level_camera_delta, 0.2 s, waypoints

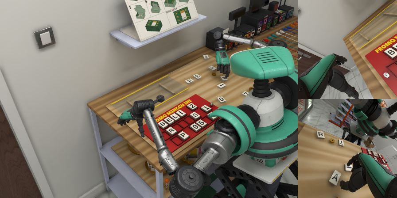R 399 991 1484, -2 100 -1, 19 0 -98, 34, tips 15 13 124, 15 81 125, 6 44 74, -10 41 66, -21 40 59. L -107 917 965, 0 100 -1, 64 -1 -77, 96, tips 15 12 123, 21 -106 124, 4 -106 125, -13 -107 122, -28 -104 102. Base. Camera 1898, -3 62 79, 100 5 0

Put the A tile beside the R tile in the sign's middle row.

R508513517501504500501t500501500i500500500m500500500r500500500l500500500 L500500500 B500500500
